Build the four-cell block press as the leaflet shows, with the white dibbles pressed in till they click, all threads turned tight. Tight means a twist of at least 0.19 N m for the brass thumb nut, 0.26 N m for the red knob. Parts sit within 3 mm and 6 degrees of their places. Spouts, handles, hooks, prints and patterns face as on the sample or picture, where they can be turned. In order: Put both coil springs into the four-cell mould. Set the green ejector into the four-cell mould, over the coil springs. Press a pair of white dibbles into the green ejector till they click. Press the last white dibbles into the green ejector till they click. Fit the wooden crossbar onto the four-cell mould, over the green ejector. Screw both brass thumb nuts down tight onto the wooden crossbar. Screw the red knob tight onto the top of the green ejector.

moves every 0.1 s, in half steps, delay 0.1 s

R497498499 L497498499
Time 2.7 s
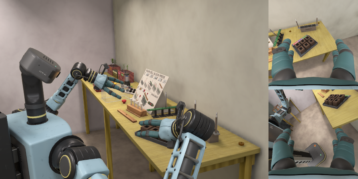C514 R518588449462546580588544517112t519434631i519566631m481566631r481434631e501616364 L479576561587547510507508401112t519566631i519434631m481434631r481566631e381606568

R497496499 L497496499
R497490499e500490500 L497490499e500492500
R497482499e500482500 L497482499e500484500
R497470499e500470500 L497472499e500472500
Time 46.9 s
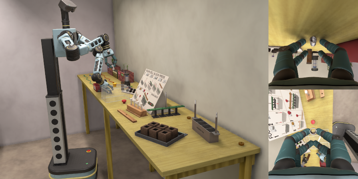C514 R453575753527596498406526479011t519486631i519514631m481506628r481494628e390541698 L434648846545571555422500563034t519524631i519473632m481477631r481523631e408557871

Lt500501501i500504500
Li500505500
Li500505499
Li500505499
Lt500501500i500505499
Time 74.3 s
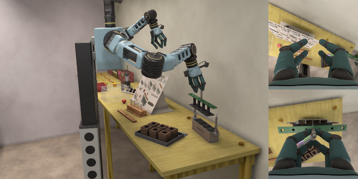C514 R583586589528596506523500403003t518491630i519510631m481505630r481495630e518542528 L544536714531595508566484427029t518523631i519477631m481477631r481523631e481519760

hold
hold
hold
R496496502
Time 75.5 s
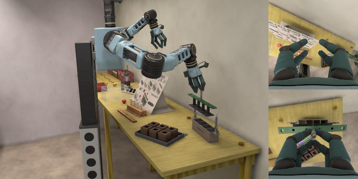C514 R583587590528596506523500403003t518491630i519510631m481505630r481495630e518543528 L544536714531595508566484427029t518523631i519477631m481477631r481523631e481519760

R527520509
R522524509
R514528506498502496500
R505530502
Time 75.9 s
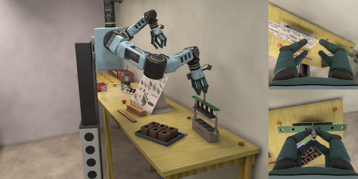C514 R588591591528596505521498402003t518491630i519510631m481505630r481495630e521544532 L544536714531595508566484427029t518523631i519477631m481477631r481523631e481519760

R500530500
R496524500
R496518500500500500500
R497510499
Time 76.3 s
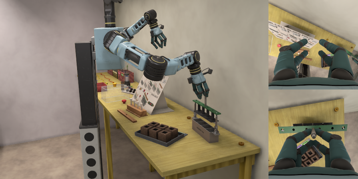C514 R589597591529596504521498402003t518491630i519510631m481505630r481495630e521546533 L544536714531595508566484427029t518523631i519477631m481477631r481523631e481519760

hold
hold
hold
hold
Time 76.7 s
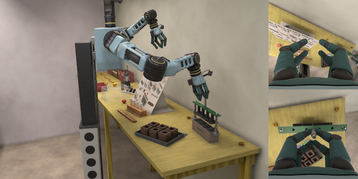C514 R589598591529596504521498402003t518491630i519510631m481505630r481495630e521547534 L544536714531595508566484427029t518523631i519477631m481477631r481523631e481519760

R497498499
R499502498
R499506498
R497510499
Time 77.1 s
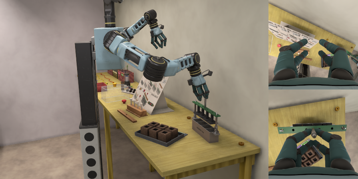C514 R590599591529596504521498402003t518491630i519510631m481505630r481495630e521547534 L544536714531595508566484427029t518523631i519477631m481477631r481523631e481519760

R497510499
R497510499
R496514500
R497514499
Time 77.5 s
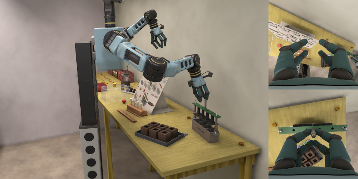C514 R590601591529596504521498402003t518491630i519510631m481505630r481495630e520548534 L544536714531595508566484427029t518523631i519477631m481477631r481523631e481519760

R497512499
R497510499
R497510499
R498510501
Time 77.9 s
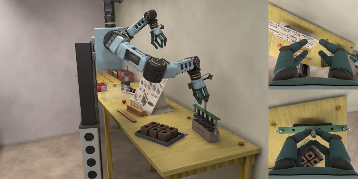C514 R590604591529596504521498402003t518491630i519510631m481505630r481495630e520549534 L544536714531595508566484427029t518523631i519477631m481477631r481523631e481519760

R498510501
R498510501
R497510499
R497510499
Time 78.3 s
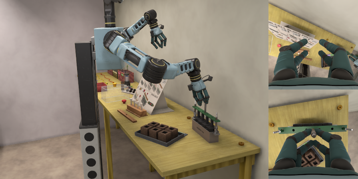C514 R590606591529596504521498402003t518491630i519510631m481505630r481495630e520549535 L544536714531595508566484427029t518523631i519477631m481477631r481523631e481519760

R497510499
R496510500
R496512500
R497512499
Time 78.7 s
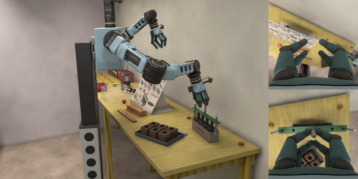C514 R590608591529596504521498402003t518491630i519510631m481505630r481495630e520550535 L544536714531595508566484427029t518523631i519477631m481477631r481523631e481519760

R497510499t500520490i499466477
R497510499
R497510499
R497510499
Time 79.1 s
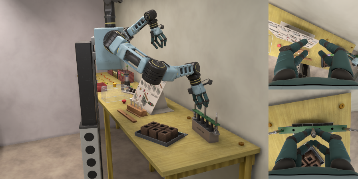C514 R590611591529596504521498402003t518490630i519510631m481505630r481495630e520551535 L544536714531595508566484427029t518523631i519477631m481477631r481523631e481519760

R497508499
hold
hold
hold
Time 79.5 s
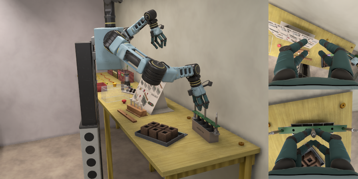C514 R590613591529596504521498402003t518490631i519510631m481505630r481495630e519552536 L544536714531595508566484427029t518523631i519477631m481477631r481523631e481519760

R497500499t500516493i499474484m500477486r500523486
Rt500505498i500490496m500492496r500508496
Rt500499500i500501500m500501500r500499500
Rt500497500i500503500m500503500r500497500
Rt500495500i500505500m500505500r500495500
Rt500483499i500517499m500518500r500482500
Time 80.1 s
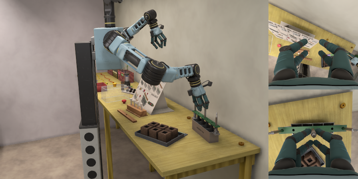C514 R590613591529596504521498402009t518488631i519513631m481507630r481492630e519552536 L544536714531595508566484427029t518523631i519477631m481477631r481523631e481519760

Rt500483500i500517500m500520501r500480501
Rt500488500i500512500
Rm500509500
Rt500499500r500496500
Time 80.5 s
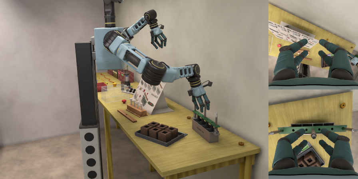C514 R590613591529596504521498402041t518471631i519528631m481526631r481474631e519552536 L544536714531595508566484427029t518523631i519477631m481477631r481523631e481519760

R497494499
R497478499m500501500
R497456499
R497428499
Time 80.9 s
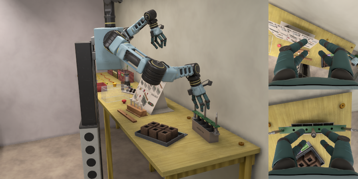C514 R590611591529596504521498402042t518471631i519529631m481528631r481471631e519551535 L544536714531595508566484427029t518523631i519477631m481477631r481523631e481519760

R496410502500502500500
R490418507504508500500
R479440517509520500500
R456472538519544502500
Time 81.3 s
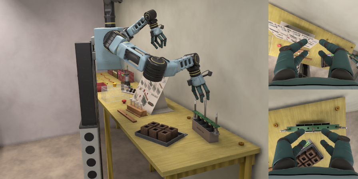C514 R588597592530595504516500401042t518471631i519529631m481528631r481471631e520547533 L544536714531595508566484427029t518523631i519477631m481477631r481523631e481519760

R431496559529566503500
R413516575537584506500
R405530583539592507500
R404548584540594509500
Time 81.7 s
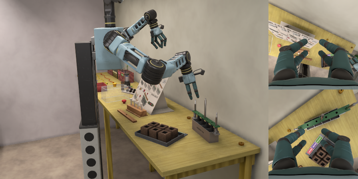C514 R578597602531595508479515404042t518471631i519529631m481528631r481471631e519550534 L544536714531595508566484427029t518523631i519477631m481477631r481523631e481519760

R410562579538588510500
R423568566534574510500
R440564550526556507500
R463544530516534505500
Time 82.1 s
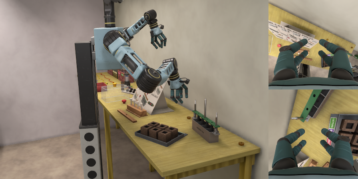C514 R563608615531594514435531431042t518471631i519529631m481528631r481471631e514561539 L544536714531595508566484427029t518523631i519477631m481477631r481523631e481519760

R482520513
hold
hold
hold
hold
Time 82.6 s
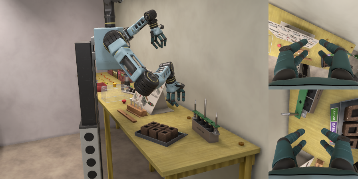C514 R560612618531594515428533440042t518471631i519529631m481528631r481471631e511565541 L544536714531595508566484427029t518523631i519477631m481477631r481523631e481519760

hold
R498500496
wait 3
B499501501
B494506510
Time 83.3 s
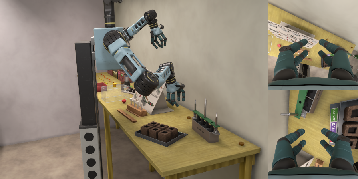C514 R560612618531594515428533439042t518471631i519529631m481528631r481471631e511565540 L544536714531595508566484427029t518523631i519477631m481477631r481523631e481519760

B483516526
B472526543
L481498516499500498500 B464533555
B460536560
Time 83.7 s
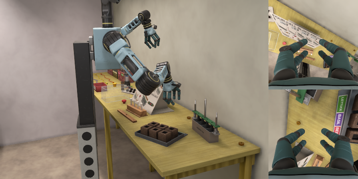C514 R553612634529594518433533433042t518471631i519529631m481528631r481471631e510565550 L528536728530595511573485433029t518523631i519477631m481477631r481523631e464519768

B461535558
B467530549
B477521534
B490509516
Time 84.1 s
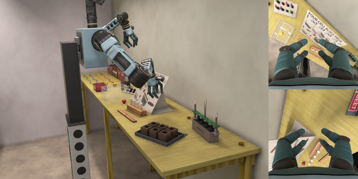C514 R531611665527594522446533423042t518471631i519529631m481528631r481471631e506565574 L491536754529595515583483446029t518523631i519477631m481477631r481523631e424519780

hold
hold
hold
hold
